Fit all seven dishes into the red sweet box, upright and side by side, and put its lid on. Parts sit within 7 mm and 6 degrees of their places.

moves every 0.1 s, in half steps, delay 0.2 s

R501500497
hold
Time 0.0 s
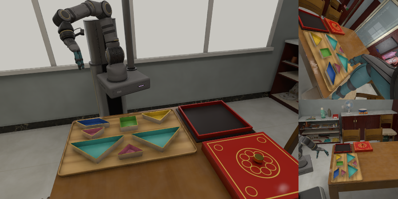C529 R414558457500600500551500414081t513490603i520589604m505590605e428507550

Ri501500500
Rm501500500
Ri502500500m502500500
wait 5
B503503496
B511510486
R504500498 B521519474
B531527462
B540533453
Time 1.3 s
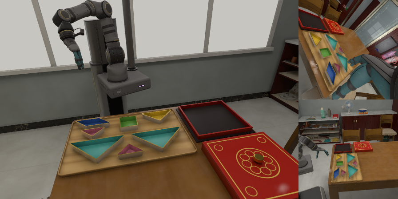C529 R414558457500600500550500413081t513490603i520589604m505590605e431507549

B545537446
B547539444
B545538445
B541535449
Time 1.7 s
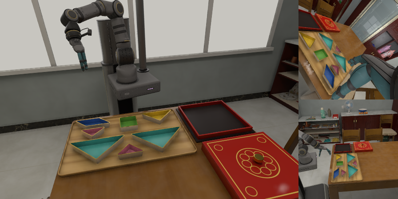C529 R422558452500600500538500407081t513490603i520589604m505590605e450507542

B535530457
B526523468
B516514480
hold
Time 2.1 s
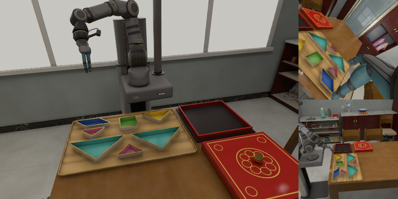C529 R429558447500600500523500403081t513490603i520589604m505590605e470507531

hold
hold
hold
hold
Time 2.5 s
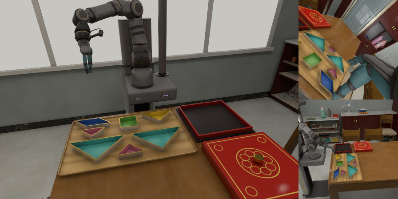C529 R430558446500600500520500402081t513490603i520589604m505590605e474507528

hold
hold
R507514483503496501500t500503501i500494501m500496500
R514528463505490502500t500509501i500488501m500491500
R524548438511480503500t500511501i500486501m500488500
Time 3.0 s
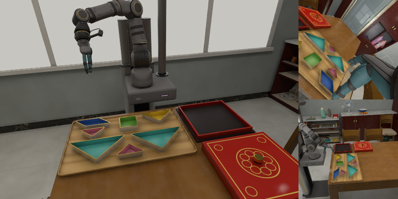C529 R430558446500600500520500402081t513490603i520588604m505589605e474507528

R532562420515474503500t500512500i500489500m500488500
R540574404519466506500t500511500i500489500m500488500
R545578395520462508500t500511500i500490500m500488500
R546578390519460510500t500512500i500489500m500488500
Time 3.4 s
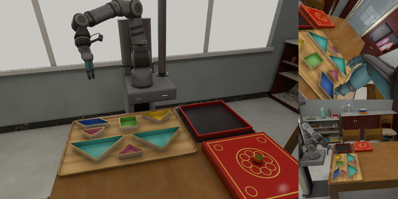C529 R434566436498600506531507405058t513503605i520572606m505575605e476505511

R546578390520458512500t500511500i500488500m500488500
R546576390520458512500t500510500i500494500m500488500
R549576391521458514500t500510500i500493500m500495500
R551576390519458515500t500504500m500495500
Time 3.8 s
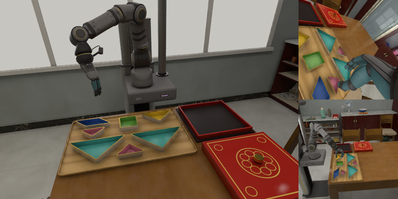C529 R441579418489598517551520416031t513516605i520558606m505560605e481512485

R551576390517458516500t500505500
R547580396515460515500t500505499i500496499m500496499
R543584405512462514500t500502500i500500499m500499500
R535584425509468513500i500501500
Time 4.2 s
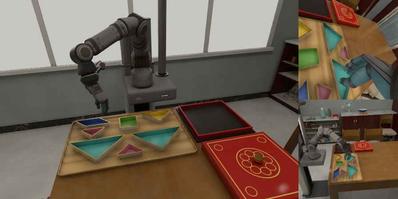C529 R448589402478595524565532432019t513523605i520554606m505554606e482522471

R527580443507476512500
R515570465504486507500
R509556479
R503534489
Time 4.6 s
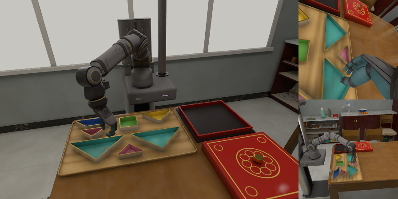C529 R454603389466591525574542448016t513525605i520554605m505553605e481538458

R500516496
hold
hold
hold
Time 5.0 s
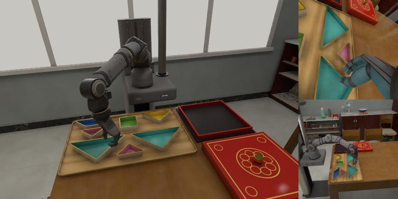C529 R455611386464590524575544450016t513525605i520554606m505553605e481543456

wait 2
R496514497500498500500
R493530495
R489544492
R491548491t500504500i500496500m500497500
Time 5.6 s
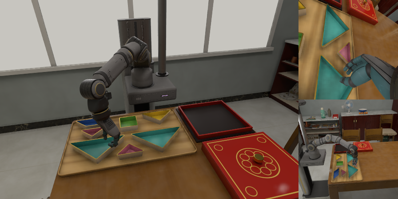C529 R455611386464590524575544451016t513525605i520554606m505553605e481543456

R495544494t500506500i500494500m500495500
R497538499t500506500i500494500m500494500
R498524501t500506500i500494500m500494500
Rt500506500i500494500m500494500e507508496
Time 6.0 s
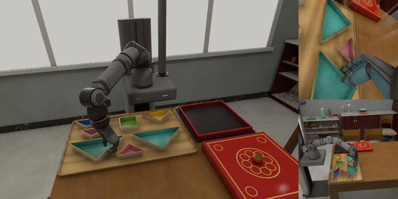C529 R454619385464590524576544451011t513528605i520551606m505551606e479548454

Ri500494500m500494500
Rt501512495i499494497m500496497
Rt503523489i497491495m499492494
Rt504531483i496488493m499489492
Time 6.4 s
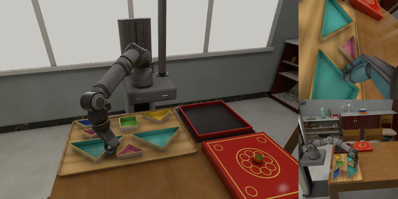C529 R454622385464590524576543451001t513530606i521544606m505544606e480549453

hold
Ri497486494m500487493
R499498498501500502500
hold
